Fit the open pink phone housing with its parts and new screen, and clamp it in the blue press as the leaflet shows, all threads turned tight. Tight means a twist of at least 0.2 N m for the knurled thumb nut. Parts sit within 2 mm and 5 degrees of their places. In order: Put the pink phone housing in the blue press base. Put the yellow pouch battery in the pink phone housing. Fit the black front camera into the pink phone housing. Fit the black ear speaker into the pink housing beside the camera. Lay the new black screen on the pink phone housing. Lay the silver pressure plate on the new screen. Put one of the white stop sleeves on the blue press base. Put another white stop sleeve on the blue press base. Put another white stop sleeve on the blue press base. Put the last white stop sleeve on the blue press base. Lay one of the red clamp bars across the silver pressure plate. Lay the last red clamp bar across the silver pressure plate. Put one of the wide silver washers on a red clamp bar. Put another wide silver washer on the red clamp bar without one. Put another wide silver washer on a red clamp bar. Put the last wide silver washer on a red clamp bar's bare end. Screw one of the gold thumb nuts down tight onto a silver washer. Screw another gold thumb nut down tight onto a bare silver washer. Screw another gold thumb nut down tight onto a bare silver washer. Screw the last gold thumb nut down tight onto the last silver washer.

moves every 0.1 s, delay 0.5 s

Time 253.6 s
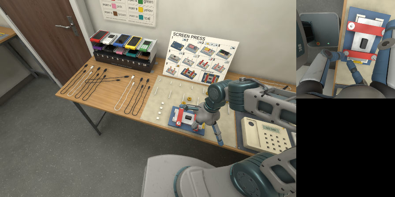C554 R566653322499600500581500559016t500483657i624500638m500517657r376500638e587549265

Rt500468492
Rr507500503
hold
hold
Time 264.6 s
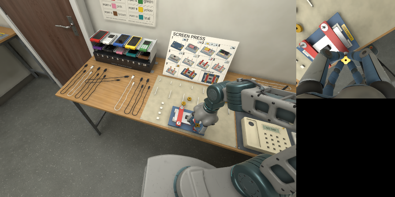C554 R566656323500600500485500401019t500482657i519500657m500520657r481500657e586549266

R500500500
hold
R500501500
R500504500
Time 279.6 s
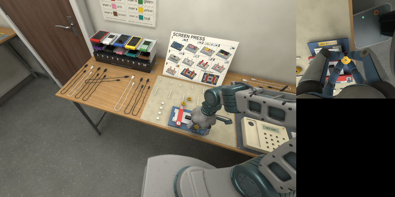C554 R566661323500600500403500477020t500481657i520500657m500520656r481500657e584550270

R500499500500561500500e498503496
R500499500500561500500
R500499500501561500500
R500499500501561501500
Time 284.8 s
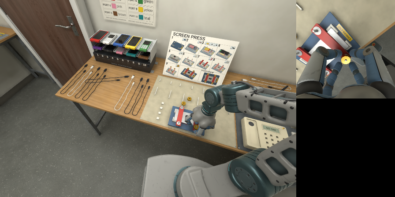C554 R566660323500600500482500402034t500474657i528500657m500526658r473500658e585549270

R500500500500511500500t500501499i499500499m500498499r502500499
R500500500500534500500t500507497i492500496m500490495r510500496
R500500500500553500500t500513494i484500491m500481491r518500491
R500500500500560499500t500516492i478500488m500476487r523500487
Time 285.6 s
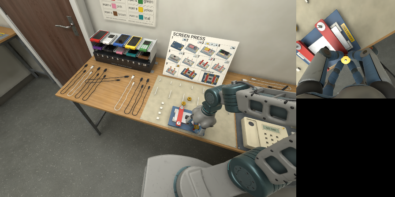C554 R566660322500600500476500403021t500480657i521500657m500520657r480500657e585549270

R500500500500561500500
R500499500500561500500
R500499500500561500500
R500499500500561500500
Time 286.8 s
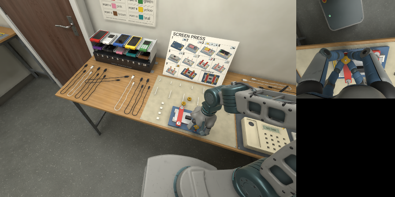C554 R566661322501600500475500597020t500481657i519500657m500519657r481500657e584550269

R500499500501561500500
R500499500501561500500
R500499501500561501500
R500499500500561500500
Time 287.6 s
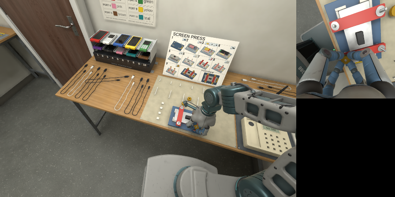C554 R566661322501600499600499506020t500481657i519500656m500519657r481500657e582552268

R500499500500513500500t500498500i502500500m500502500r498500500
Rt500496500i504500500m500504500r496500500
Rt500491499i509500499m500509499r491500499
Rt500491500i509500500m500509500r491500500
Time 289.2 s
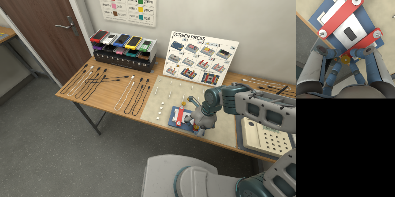C554 R566661322500600500599500487041t500470657i530500658m500530658r470500657e582552267

R500500500500439500500
R500500501500438500500
R500500500500438500500
R500500499500439500500
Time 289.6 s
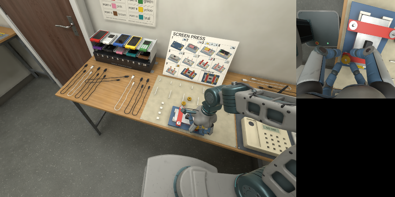C554 R566660322500600499572500569041t500470657i530500658m500530658r470500657e583551268

R500500500500439499500
R500500500500439499500
R500500500500439500500
R500500500499439500500
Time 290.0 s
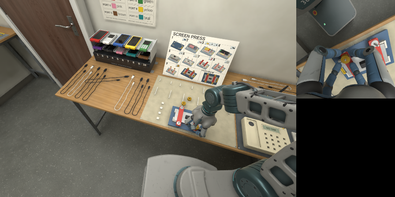C554 R566660322500600500491500600041t500470657i530500658m500530658r470500657e584550269

R500500501500438500500
R499500500500438500500
R500500500500439500500
R500500500500439499500
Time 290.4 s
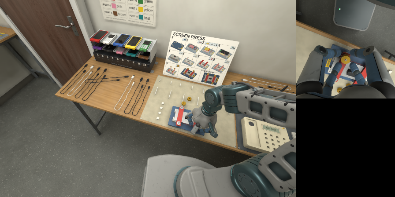C554 R566660322500600500417500557041t500470657i530500658m500530658r470500657e585550269

R500500500500439500500
R500499500500438500500t500504501i494500500m500495500r505500500
R500499500500438500500
R500500500500441500500t500504500i494500499m500495500r505500500
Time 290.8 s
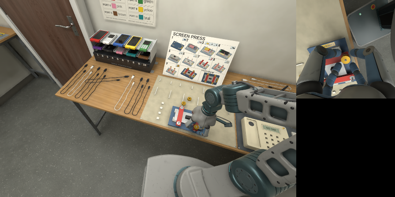C554 R566660322500600500404500471041t500470657i530500658m500530658r470500657e585549270

R500500500500461500500t500506500i494500500m500495500r505500500
R500500500t500506500i494500500m500495500r505500500
Rt500505500i495500500m500495500r505500500
R500500500500500500500t500506500i499500500m500495500r505500500
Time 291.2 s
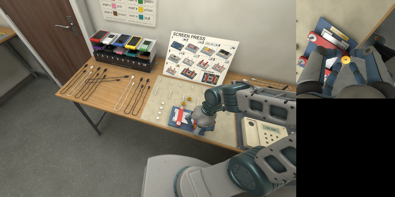C554 R566660322500600499462500407037t500472658i528500658m500528658r472500657e585549271

Rt500504498i494500497m500496498r504500498
Rt500509495i485500493m500487493r512500494
R500501500500511500500t500513492i478500488m500479488r519500489
R500500500500534500500t500511495i483500492m500484492r516500492
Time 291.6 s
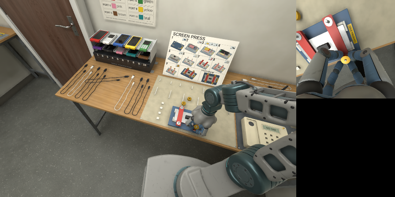C554 R566660322500600499507499400025t500478658i522500658m500522658r478500658e585549271

R500500500500552500500t500511494i482500490m500482491r517500491
R500499500501559500500t500512494i480500489m500481490r519500490
R500499500500561499500t500514493i477500488m500478488r521500489e497502496
R500499500500561500500i478500488
R500499500501561500500
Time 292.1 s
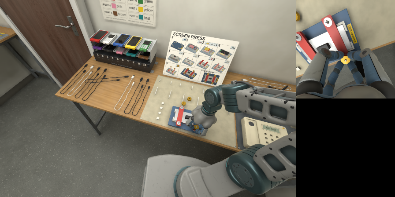C554 R566661322500600499502499400021t500480657i520500657m500520657r480500657e585549271

R500499501500560500500r521500488
R500499500500561500500
R500499500500561500500
R500499501500561500500
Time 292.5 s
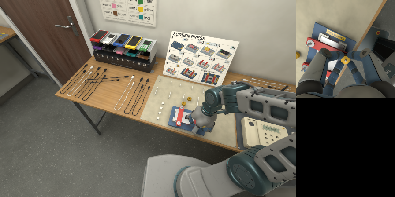C554 R566661322500600499429500429021t500481657i519500657m500520657r480500657e585549270

R500499501500560500500
R500499500500560500500
R500499500500561500500
R500499500500561500500
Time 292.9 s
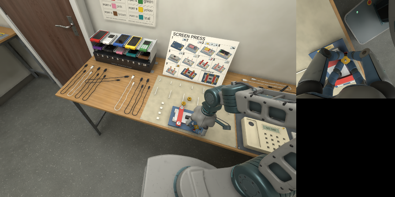C554 R566661322500600500400500509020t500481657i519500657m500520657r480500657e584550270

R500499500500561500500e497503496
R500499500500560500500
R500499500501560500500
R501499500500561500500
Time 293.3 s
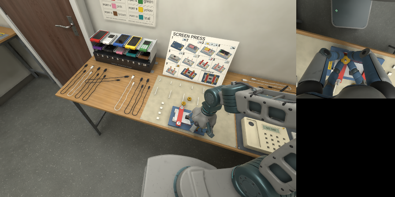C554 R566661322500600500443501582020t500481657i519500657m500520657r480500657e584550270

R501499500500561500500
R500499500500561500500
R500499500500561500500
R500499500500551500500e497503496
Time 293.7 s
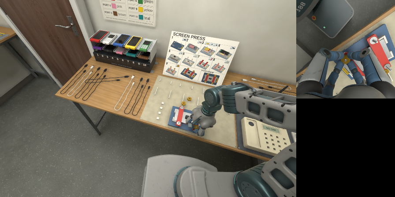C554 R566661323500600500527500596020t500481657i519500657m500520657r480500657e583551269

R500499500500531500500t500511495i481500490m500481490r518500491
R500499500501513500500t500509496i484500492m500484492r515500492
R500499500500504500500t500511495i482500490m500482490r517500491
Rt500512494i480500489m500480489r520500489
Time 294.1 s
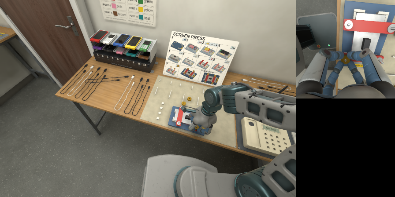C554 R566661322500600500591500542020t500481657i519500657m500520657r480500657e583551268

Rt500513493i478500488m500479488
hold
Rt500513494r521500489
hold
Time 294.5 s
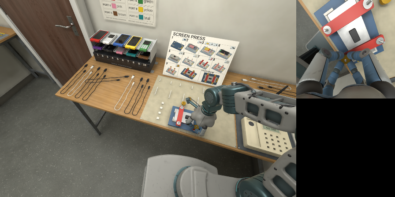C554 R566661322500600500600500493020t500481657i519500657m500520657r480500657e582552267

hold
R500498499
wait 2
R500498500500514500500
R500498500500527500500
R500498500500533500500
R500498500500532500500
R500498499500521500500
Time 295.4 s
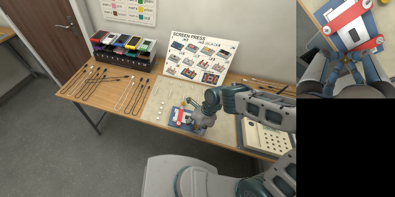C554 R566661322500600500600500493020t500481657i519500657m500519657r481500657e582552267

hold
hold
hold
Rt500506497i489500495m500489495r511500495
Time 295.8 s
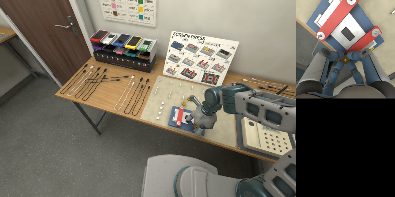C554 R566661322500600500593500464020t500481657i519500657m500519657r481500657e582552267

Rt500501500i499500500m500501500r499500500
Rt500498500i502500500m500502500r498500500
Rt500496500i504500500m500504500r496500500
Rt500494500i506500499m500506500r494500500
Rt500494500i507500499
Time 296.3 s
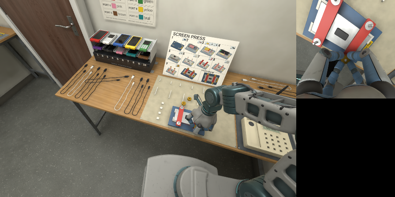C554 R566661322500600500585500448020t500481657i519500657m500519657r481500657e582552267

Ri504500499
Ri502500500
R500496501
R500489501
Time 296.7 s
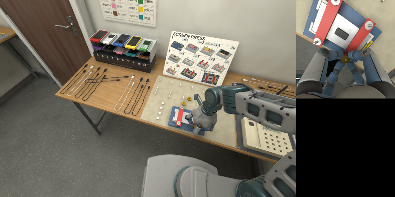C554 R566660322500600500585500448026t500478657i523500658m500523657r478500657e582552267

R500488500
R500493500
R500498500
hold
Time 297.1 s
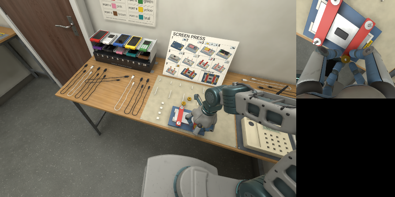C554 R566660322500600500585500447036t500473657i528500657m500527657r473500657e582552267

hold
hold
hold
R500501500
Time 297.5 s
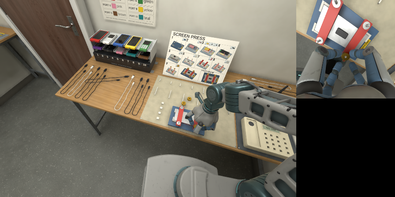C554 R566656322500600500585500447036t500473657i528500657m500527657r473500657e583551265

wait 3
R500495505500497500500t500496500i504500500m500504500r495500500
R501491511500492499500
R501490519500480499500
R501491526500469500500
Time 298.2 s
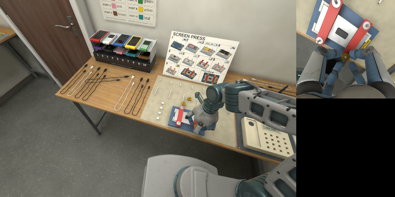C554 R566657322500600500585500447036t500473657i528500657m500527657r473500657e583552265

R502494533500458500500
R503496536500450500500
R503498537500446500500
R502499537500445500500e496510529
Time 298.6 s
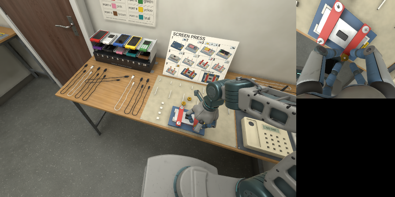C554 R566654325501600500589499455043t500469657i531500657m500530657r469500657e583551266

R502500537501444499500
R503502536501445500500
R502504538500445500500
R502506538500445500500
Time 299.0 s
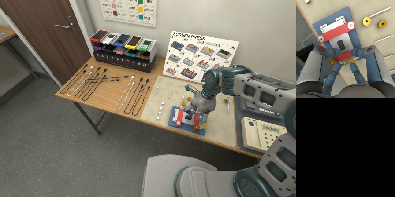C554 R567652339500600499599500516044t500469657i532500657m500531657r468500657e583553276

R502507537501446500500
R502509535501450500500
R502512531501458499500
R502515525501468499500
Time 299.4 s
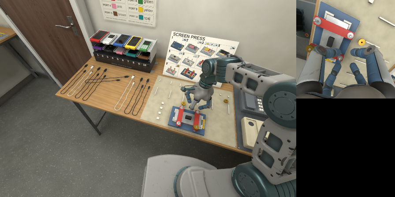C554 R568652354500600500557500582044t500469657i532500657m500531657r468500657e582557289

R501516517501481500500
R501515510501492500500e499512512
R500510505
hold
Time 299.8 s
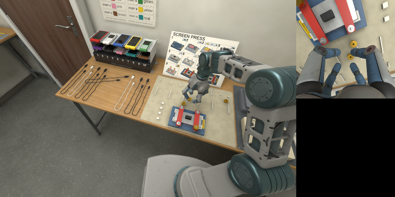C554 R569656369500600500486500599044t500469657i532500657m500531657r468500657e580561303

R500500500500500500500
hold
hold
Rt500501500i498500500m500498500r502500500
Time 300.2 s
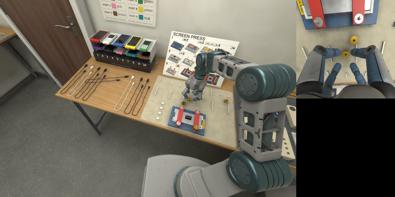C554 R570662376500600500463500593044t500469657i532500657m500531657r468500657e580566311

Rt500506498i491500497m500490497r509500497
Rt500502499i497500499m500497499r503500499
Rt500507498i490500496m500489496r510500496
Rt500500501i499500500m500499500r500500501
Rt500505498i492500497m500491497r508500497
Rt500496502i506500503m500505503r495500503
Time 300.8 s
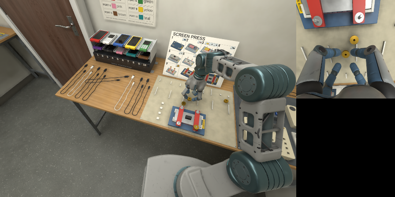C554 R570662376500600500462500593044t500469657i531500657m500531657r468500657e580567311

Rt500497502i505500503m500506503
R500503500m500508503
R500509499
R500513499
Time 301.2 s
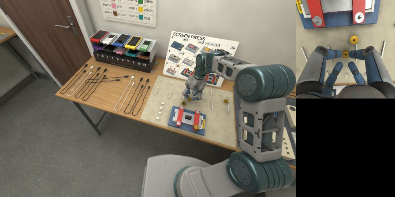C554 R570662376500600500463500593029t500474656i523500655m500522655r476500655e580567311

R500514499
R500512500
R500510500
R500506500
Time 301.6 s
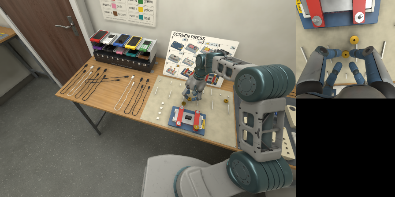C554 R570663376500600500463500593037t500471658i528500657m500527657r472500657e580567311

hold
hold
R500500500t500506500i495500500m500495500r505500500
hold
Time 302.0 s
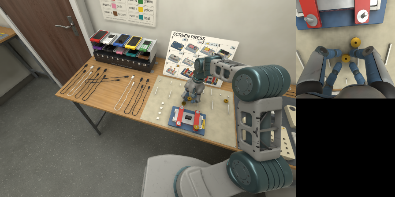C554 R570669376500600500463500593039t500471658i528500658m500528658r472500658e579569313

Rt500506500i495500500m500495500r505500500
Rt500506500i495500500m500495500r505500500
Rt500506500i495500500m500495500r505500500
Rt500506500i495500500m500495500r505500500
Rt500504498i496500498m500495498r504500498
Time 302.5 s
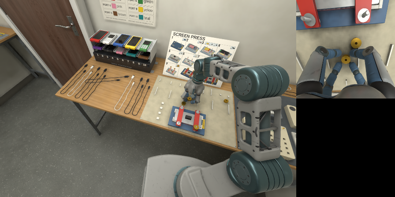C554 R570670376500600500463500593037t500472658i527500658m500528658r472500658e579569314

Rt500509495i487500494m500487494r512500494
Rt500514492i479500489m500478488r520500489
Rt500516491i477500487m500476486r522500487
Rt500515492m500477487
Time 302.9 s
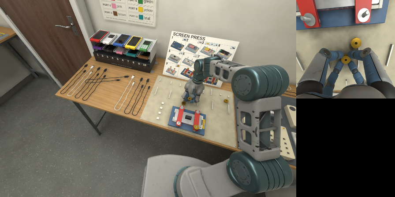C554 R570670376500600500463500593024t500479658i522500658m500522658r478500658e579569314

Rr521500489
Ri479500488
hold
hold
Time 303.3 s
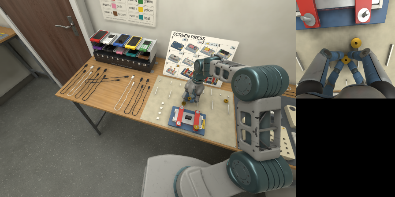C554 R570670376500600500463500593021t500481657i520500657m500521658r480500657e579569314

R499494499
R499487498500499500500
R497480495500496500500
R495476492500492500500
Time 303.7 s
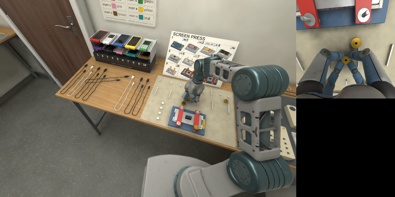C554 R570670376500600500463500593020t500482657i519500657m500521657r480500657e579569314

R492474485500481500500
R489475479500470500500
R486478473499459500500
R484481471499452500500
